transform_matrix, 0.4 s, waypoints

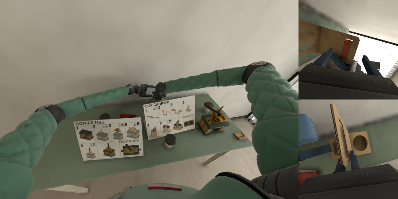R 795 -185 156, 44 0 -90, 0 -100 0, 14. L 829 -147 214, 9 -95 -30, 4 -30 95, 90. Base. Camera 148 -14 797, 70 -10 -70, -14 -99 0
right matrix: 0.900 0.002 0.436 0.795 0.002 -1.000 -0.001 -0.185 0.436 0.002 -0.900 0.156; gripper: 0.014
left matrix: 0.995 0.038 0.094 0.829 0.101 -0.296 -0.950 -0.147 -0.008 0.955 -0.298 0.214; gripper: 0.090
base: 0.000 0.000 0.000

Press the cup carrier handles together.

right matrix: 0.900 0.002 0.436 0.795 0.003 -1.000 -0.002 -0.184 0.436 0.003 -0.900 0.156
left matrix: 0.995 0.036 0.095 0.828 0.101 -0.296 -0.950 -0.149 -0.007 0.955 -0.298 0.215
base: 0.000 0.001 0.000
